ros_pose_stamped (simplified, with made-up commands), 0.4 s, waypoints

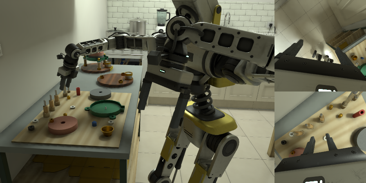R 500 -476 141, 23 -27 -93, -76 -65 0, 37. L 396 281 311, 30 6 -95, 21 -98 0, 110. Base. Camera 676 720 575, -42 -83 -37, -89 45 2
right_pose: {position: {x: 0.4996, y: -0.4759, z: 0.1411}, orientation: {x: 0.893, y: -0.412, z: 0.164, w: 0.076}}
right_gripper: {position: 0.0372}
left_pose: {position: {x: 0.3958, y: 0.2808, z: 0.3112}, orientation: {x: -0.982, y: -0.104, z: -0.154, w: 0.017}}
left_gripper: {position: 0.1100}
base: {forward: 0.0000, left: 0.0000, turn_left: 0.000}

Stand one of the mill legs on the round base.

right_pose: {position: {x: 0.6004, y: -0.4205, z: 0.1279}, orientation: {x: 0.920, y: -0.340, z: 0.181, w: 0.065}}
left_pose: {position: {x: 0.3958, y: 0.2808, z: 0.3113}, orientation: {x: -0.982, y: -0.104, z: -0.154, w: 0.016}}
